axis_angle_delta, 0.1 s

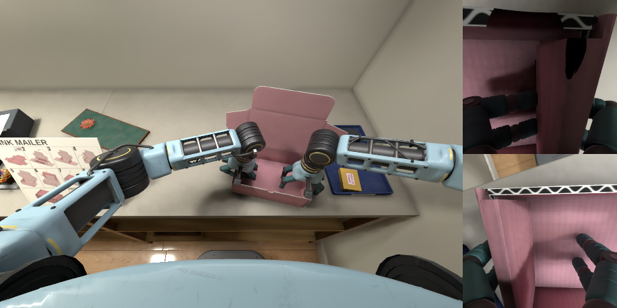R 364 -230 19, 0 -6 -100, 24 97 -6, 93, tips 19 -54 131, 19 55 131, -19 54 131, -19 -54 131. L 415 -22 0, 4 12 -99, 22 97 13, 3, tips 19 12 106, 19 -8 101, -19 -8 101, -19 12 103. Base. Head 0 58. Camera 115 1 607, 53 0 -85, 0 -100 0

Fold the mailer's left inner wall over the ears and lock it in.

right position: -0.2 -0.2 -1.0; rotation: -0.87 0.42 0.26 3.0; gripper: 7.9; thumb: 0.0 0.0 0.0; index: 0.0 -0.3 0.1; middle: 0.0 0.2 0.0; ring: 0.0 0.0 0.0
left position: 0.0 0.0 -1.6; rotation: 0.71 0.70 -0.01 0.8; gripper: 0.1; thumb: 0.0 -0.2 0.0; index: 0.0 0.0 0.4; middle: 0.0 0.1 0.4; ring: 0.0 -0.4 0.1
base: 0.0 0.0 0.0
